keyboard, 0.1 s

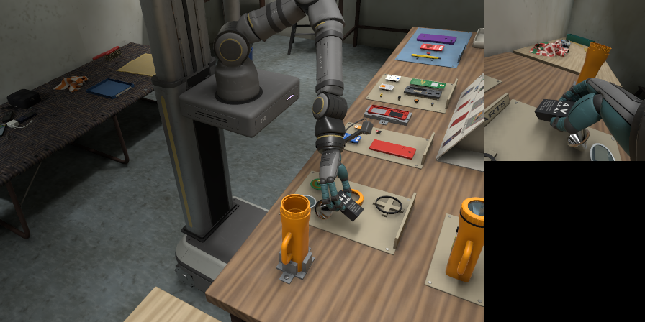R 174 608 658, 36 85 -38, -62 -8 -78, 27, tips 12 20 104, 18 60 105, 3 60 105. Camera 1460, -5 59 81, 100 8 0

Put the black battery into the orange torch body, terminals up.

> d1 s1 i2 q2 j3 x15
